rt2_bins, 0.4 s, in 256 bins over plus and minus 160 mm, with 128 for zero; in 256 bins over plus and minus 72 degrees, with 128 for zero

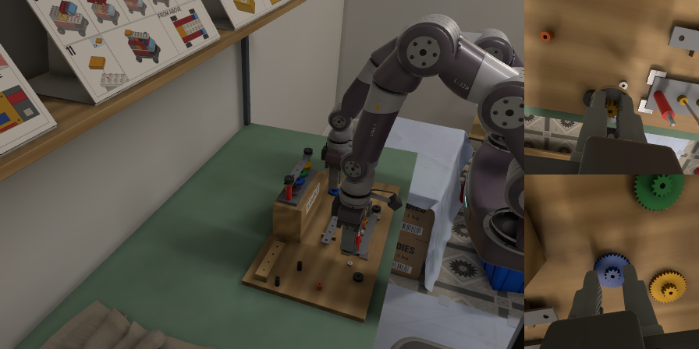R 496 -158 54, 0 0 -100, 1 -100 0, 24. L 380 155 103, 0 1 -100, 1 -100 -1, 13. Base. Camera 253 937 789, 34 -77 -54, -91 -40 -1

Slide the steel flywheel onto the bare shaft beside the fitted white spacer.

0 128 128 128 128 128 128 189 134 65 150 128 128 128 254 128 128 128
